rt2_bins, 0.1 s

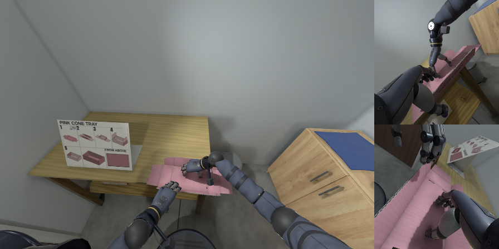R 447 -1 817, 1 1 -100, 10 99 1, 75, tips 15 2 124, 21 92 125, 4 92 125, -12 92 122, -28 94 107. L 304 80 885, 32 -14 -94, -86 38 -34, 77, tips 15 -1 124, 21 -93 125, 4 -92 125, -13 -97 122, -28 -95 107. Base. Camera 129 4 1541, 72 6 -70, 8 -100 0

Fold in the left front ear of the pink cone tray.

0 128 128 128 128 128 128 51 128 128 128 128 128 128 128 128 128 128 128 128 128 128 128 133 145 127 128 129 133 51 128 128 128 128 128 128 128 128 128 128 128 128 128 128 128 128 128 128
